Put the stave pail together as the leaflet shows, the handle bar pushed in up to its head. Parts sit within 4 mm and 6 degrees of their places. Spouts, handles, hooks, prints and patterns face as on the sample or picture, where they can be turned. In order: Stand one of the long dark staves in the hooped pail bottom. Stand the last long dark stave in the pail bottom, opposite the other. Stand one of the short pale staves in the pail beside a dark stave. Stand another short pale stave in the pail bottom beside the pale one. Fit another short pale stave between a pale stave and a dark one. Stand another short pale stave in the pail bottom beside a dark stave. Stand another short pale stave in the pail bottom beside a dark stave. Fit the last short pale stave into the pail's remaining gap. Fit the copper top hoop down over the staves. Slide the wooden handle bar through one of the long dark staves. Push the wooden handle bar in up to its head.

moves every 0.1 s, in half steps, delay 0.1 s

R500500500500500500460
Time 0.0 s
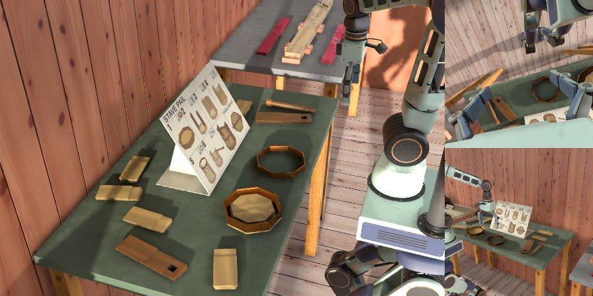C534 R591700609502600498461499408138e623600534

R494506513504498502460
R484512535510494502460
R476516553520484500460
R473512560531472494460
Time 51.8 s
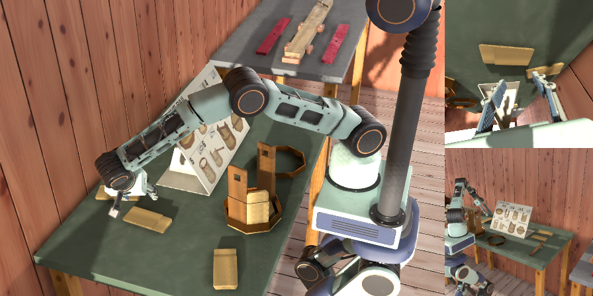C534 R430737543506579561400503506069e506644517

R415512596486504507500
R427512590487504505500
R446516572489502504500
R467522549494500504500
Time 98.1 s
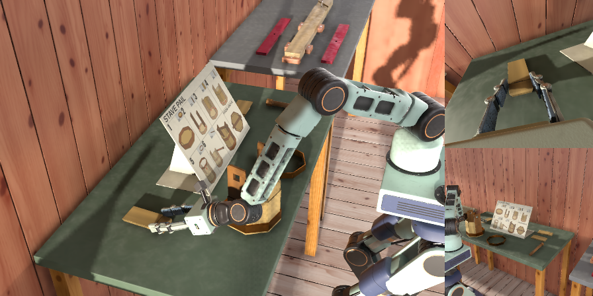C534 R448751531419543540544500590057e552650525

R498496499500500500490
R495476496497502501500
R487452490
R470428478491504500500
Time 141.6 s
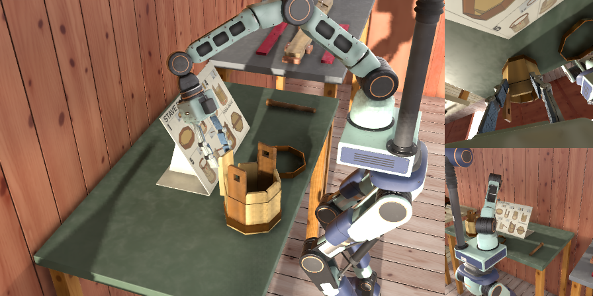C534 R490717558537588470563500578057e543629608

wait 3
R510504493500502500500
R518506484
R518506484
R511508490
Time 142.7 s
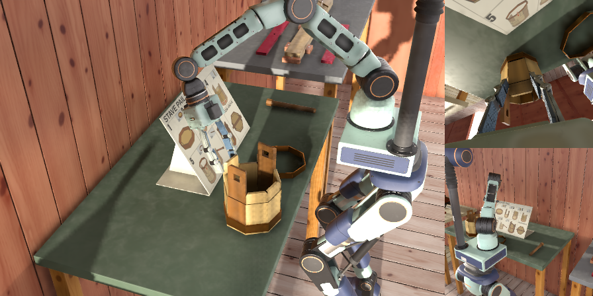C534 R494720555537588470563500577057e544628607

R499520502
R497520501
hold
hold
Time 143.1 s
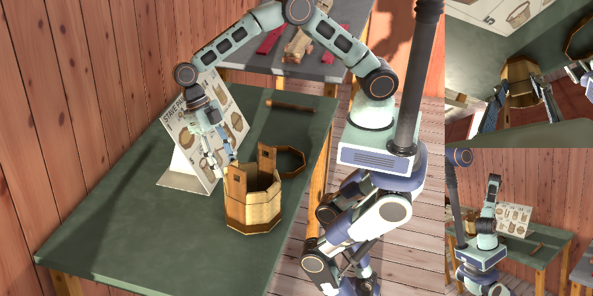C534 R494724555537588470563500577057e543629607

R499502502500502500500
hold
hold
R504510495505500504500
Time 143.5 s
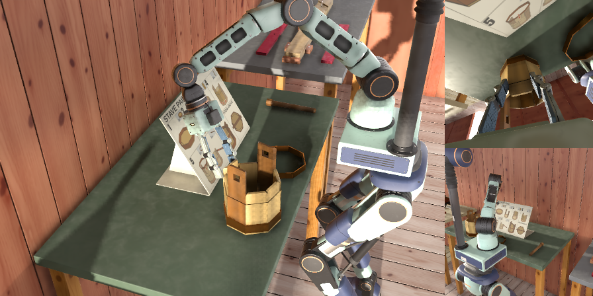C534 R493724555537588469564500577057e543629607

R508516493506500507500
R508520493506500507500
R504524495
R502526496
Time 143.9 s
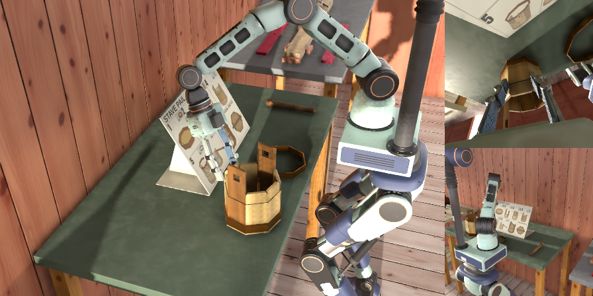C534 R494726554534590472564500577057e544628606

R503526499
R503530499
hold
R503518499
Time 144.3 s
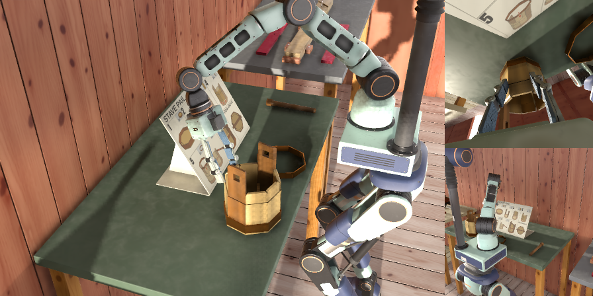C534 R494727554534590472564500577057e543629606

R503506499
R502502501
hold
hold
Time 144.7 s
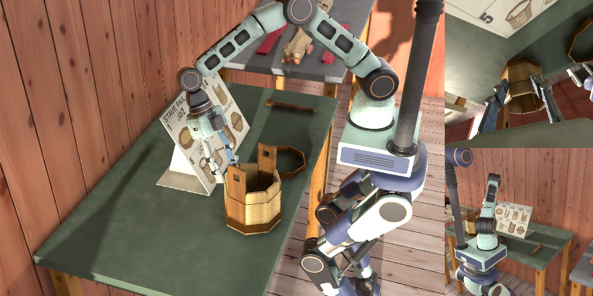C534 R494727554534590472564500577057e544628606

hold
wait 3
R502502501500500500512
hold
hold
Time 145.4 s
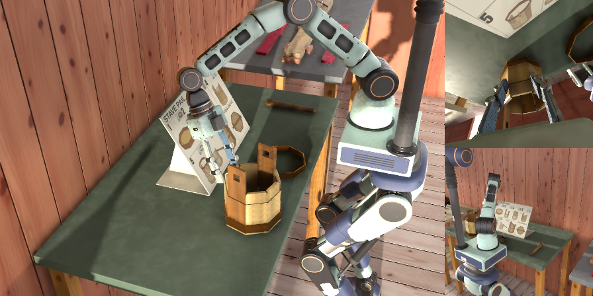C534 R495727554534590472564500577060e544628606

hold
R496500509504502502500
R485498528509508504500
R487506553516518507500
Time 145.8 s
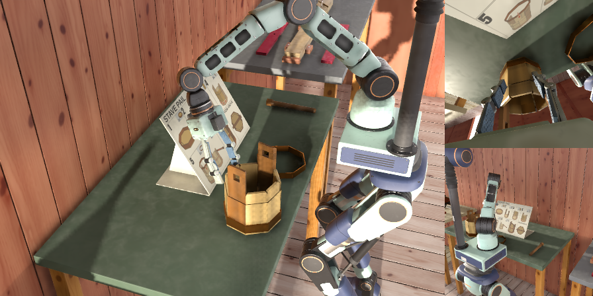C534 R494728555533590473564500577069e544628606

R501518575521530512500
R519526585522538514500
R530526588522542514500
R543526585520542514500e568448500
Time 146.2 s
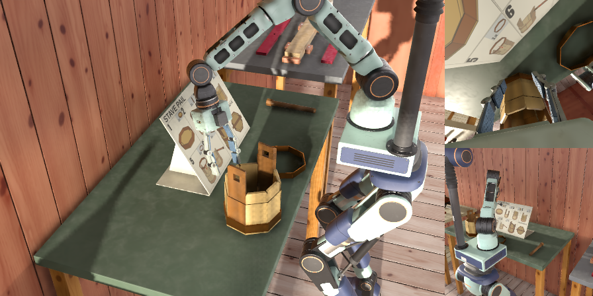C534 R494731570521596480579496561069e552620608

R551522580517544512500
R558520575515546511500
R565520571516546509500
R565522560515542505500
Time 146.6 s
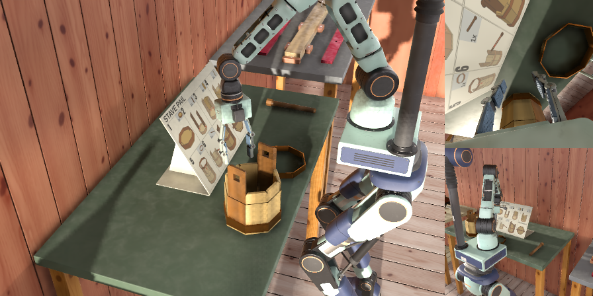C534 R505736587506599488595498531069e567610609

R560524547516538503500
R548528535513532501500
R533528519509520500500
R517522510507510499500
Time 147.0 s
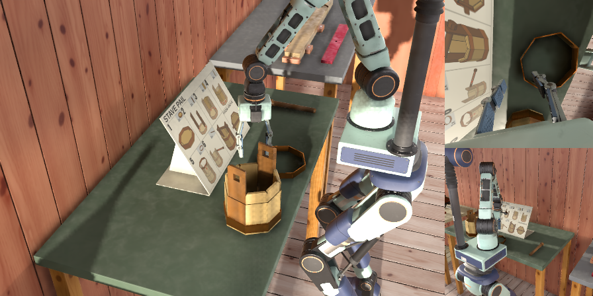C534 R518741598499600497600501502069e576606608

R505512502
hold
hold
hold
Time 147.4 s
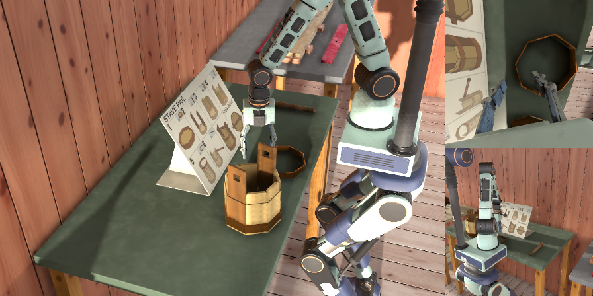C534 R520744599500600500600500497069e575606607

hold
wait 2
R503512508500500500460
R505524513500500500460
R504530511500502500460
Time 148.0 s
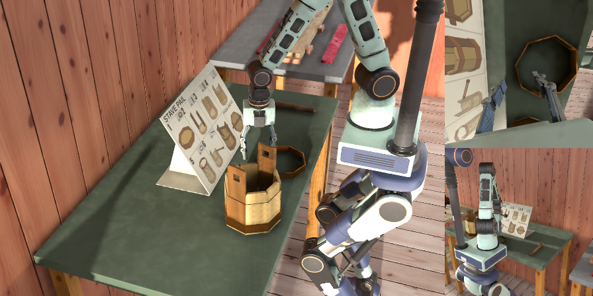C534 R521746601500600500600500497067e574606607

R501526503500502500462
R500514500500500500500
hold
hold
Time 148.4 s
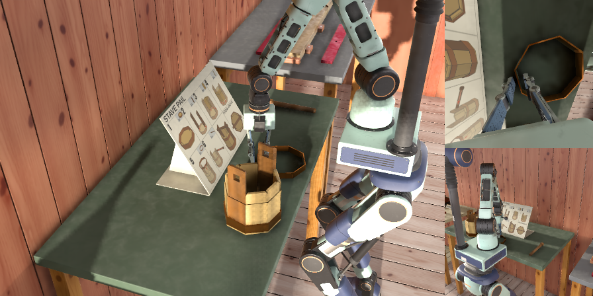C534 R521750601500600500600500497025e570608607

hold
R500500500500500500476
hold
hold
hold
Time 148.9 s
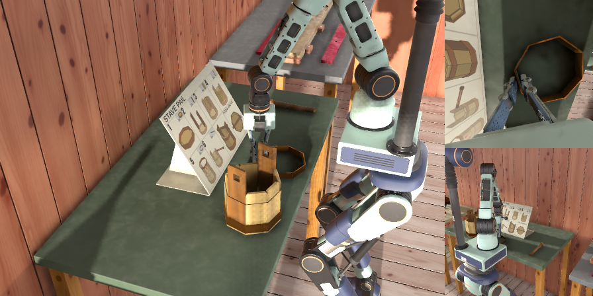C534 R521750601500600500600500497007e570608607

hold
hold
R498484499
R494458499497502501500
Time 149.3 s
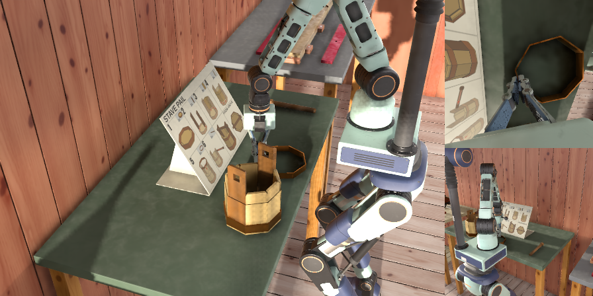C534 R521750601500600500600500497003e570608607

R485424500494504499500
R470394499489506500500
R460376497486508498500
R456376495485510495500
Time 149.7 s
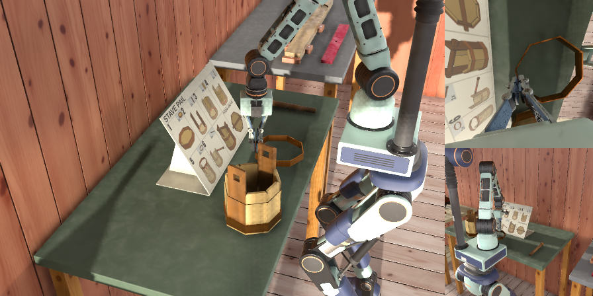C534 R517735601499600496600500494002e580604610

R453378488487512494500
R453378479491514491500
R456382461496516489500
R461394441500520489500
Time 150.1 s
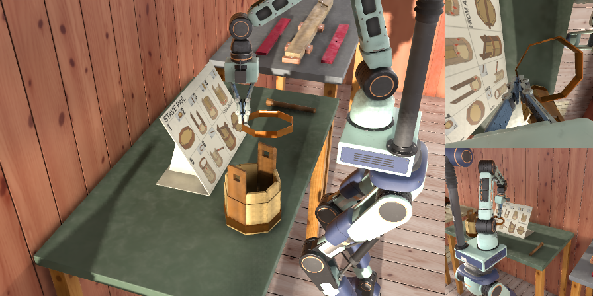C534 R507708599502599487599496485002e585602612

R466412419505524489500
R476436403510528493500e471512463
R481462391512534497500
R488484385513536501500
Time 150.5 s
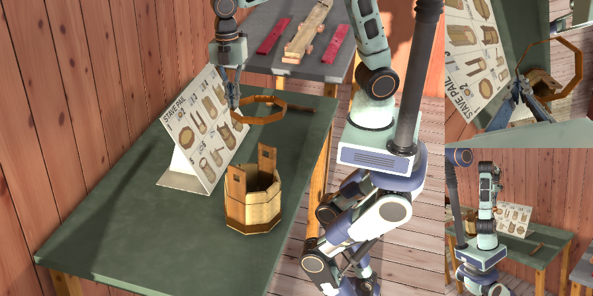C534 R500688583507599489594490468002e580604607

R491502393512534503500
R493516405508532506500
R493524422506526507500
R497526453502516505500
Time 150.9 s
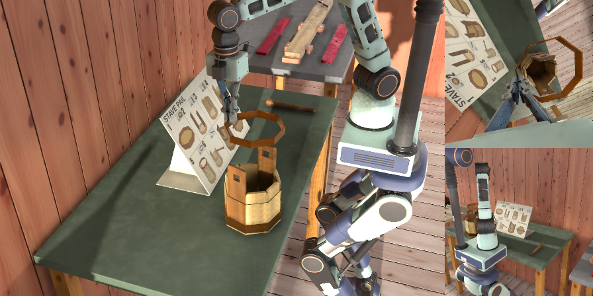C534 R498688560503600498583496444002e575608598

R499520478501508503500
R500512489500504500500
R499506493
hold
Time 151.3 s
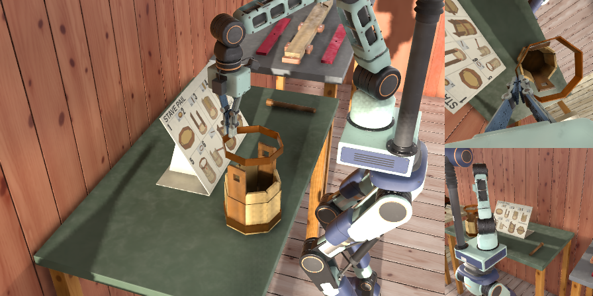C534 R498692553500600500578500437002e574609594

hold
hold
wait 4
R502514501498500499500
R502528501496500498500
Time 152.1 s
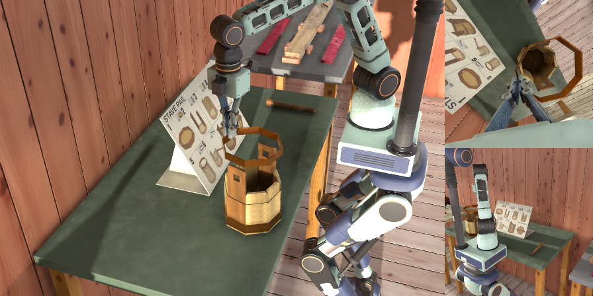C534 R497692552501600500578499437002e573609594

R500530500
R500522500
R500520500
R502526501
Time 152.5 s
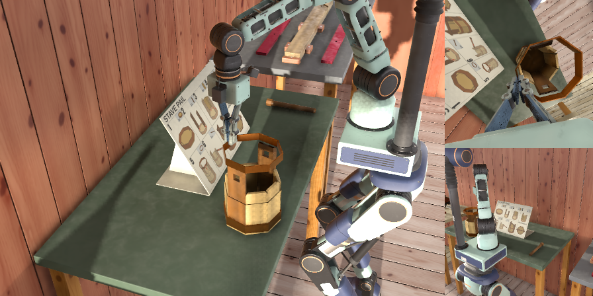C534 R498698552501600498578498437002e572609594

R502540501
R499552502
R500556500
R500554500
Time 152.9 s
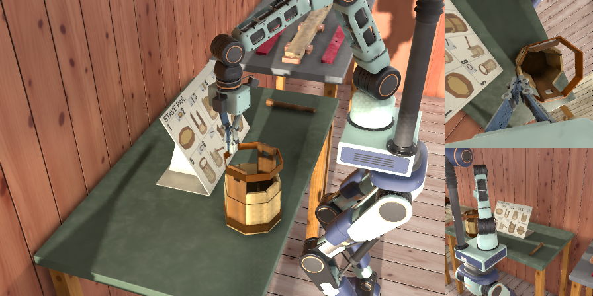C534 R498707552501600498578498437002e571611593

R502548501
R502536501
R500520500
R501506498
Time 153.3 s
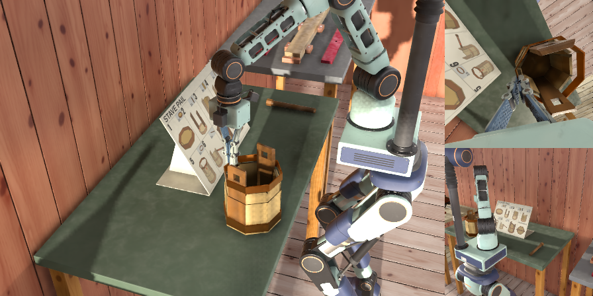C534 R498717552501600498578497437002e568612592

hold
hold
hold
hold
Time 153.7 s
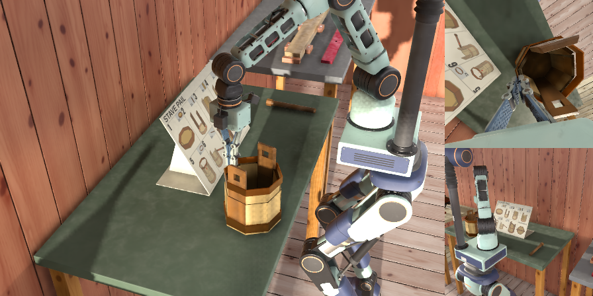C534 R498717552501600498578498437002e568612592

hold
R500498500501500498540
R500496500501500498540
R500494500500502500540
R503492499499502502540
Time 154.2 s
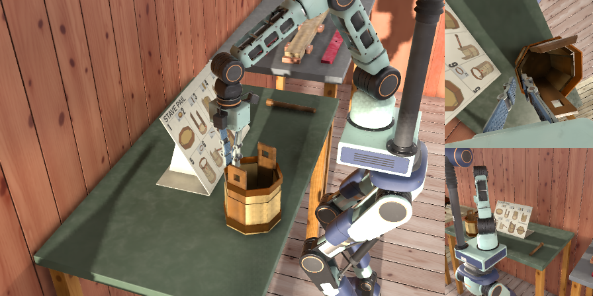C534 R498717552502600499578498437025e568613592

R507492499500504500540
R511492496500506500540
R520492494500510500540
R534494489500516500540
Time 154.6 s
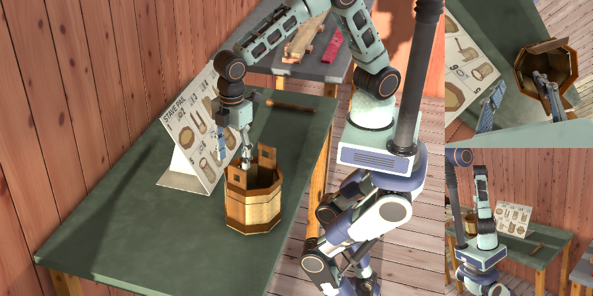C534 R500715552501600498575498434081e569612592

R548496482502524501540
R560500479502530501534
R565502479502530501500
R559506481503530499500
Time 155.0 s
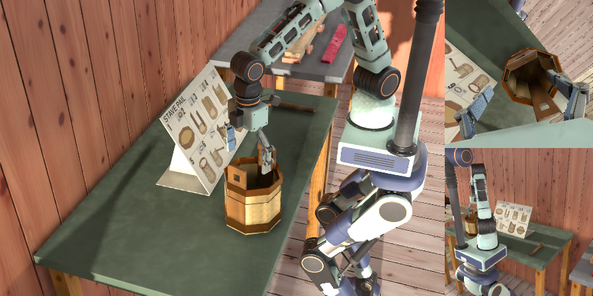C534 R511715548500600499561499421137e576608592

R547512484501524498500
R532514488500516500500
R518514495500508500500
R505516498
